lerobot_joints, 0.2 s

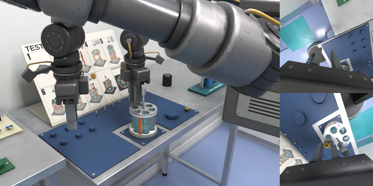R joints 107 -9 -111 92 -66 16 126, 458 53 92, 0 0 -100, -91 41 0, 24. L joints 123 46 -125 121 -70 14 23, 451 331 145, 0 0 -100, 67 -74 0, 29. Torso joints 775. Base. Camera -13 726 492, 51 -76 -42, -83 -56 1
{"right_j1.pos": 106.9, "right_j2.pos": -9.1, "right_j3.pos": -110.5, "right_j4.pos": 92.4, "right_j5.pos": -65.9, "right_j6.pos": 15.7, "right_j7.pos": 125.7, "right_grip.pos": 22, "left_j1.pos": 123.0, "left_j2.pos": 45.8, "left_j3.pos": -125.1, "left_j4.pos": 121.2, "left_j5.pos": -69.8, "left_j6.pos": 14.0, "left_j7.pos": 22.8, "left_grip.pos": 26, "t1.pos": 775.4, "forward.pos": 0.0, "left.pos": 0.0, "turn_left.pos": 0.0}

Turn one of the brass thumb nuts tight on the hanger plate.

{"right_j1.pos": 109.5, "right_j2.pos": -10.1, "right_j3.pos": -114.4, "right_j4.pos": 93.1, "right_j5.pos": -60.9, "right_j6.pos": 17.8, "right_j7.pos": 97.5, "right_grip.pos": 22, "left_j1.pos": 123.0, "left_j2.pos": 45.8, "left_j3.pos": -125.1, "left_j4.pos": 121.2, "left_j5.pos": -69.8, "left_j6.pos": 14.0, "left_j7.pos": 22.9, "left_grip.pos": 26, "t1.pos": 775.7, "forward.pos": 0.1, "left.pos": 0.0, "turn_left.pos": 0.0}
